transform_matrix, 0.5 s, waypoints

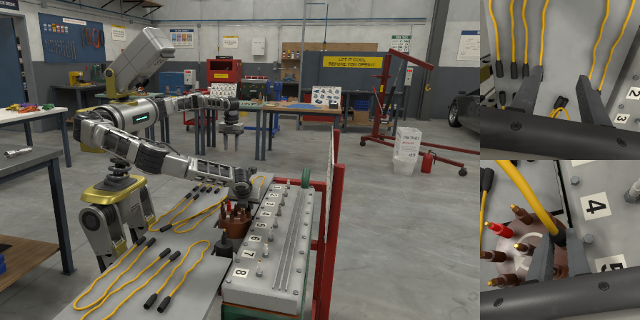R 545 -4 79, -2 68 -73, 100 2 0, 16. L 363 359 198, 1 0 -100, 100 -6 1, 42. Base. Camera 830 -1159 610, -26 92 -28, 96 27 2
right matrix: -0.013 1.000 -0.016 0.545 0.735 0.020 0.678 -0.004 0.678 -0.003 -0.735 0.079; gripper: 0.016
left matrix: 0.064 0.998 0.007 0.363 0.998 -0.064 0.001 0.359 0.002 0.007 -1.000 0.198; gripper: 0.042
base: 0.000 0.000 0.000

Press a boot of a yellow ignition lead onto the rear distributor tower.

right matrix: -0.008 1.000 -0.020 0.544 0.751 0.020 0.660 -0.005 0.660 -0.010 -0.751 0.064; gripper: 0.000
left matrix: 0.064 0.998 0.004 0.365 0.998 -0.064 0.001 0.359 0.001 0.004 -1.000 0.197
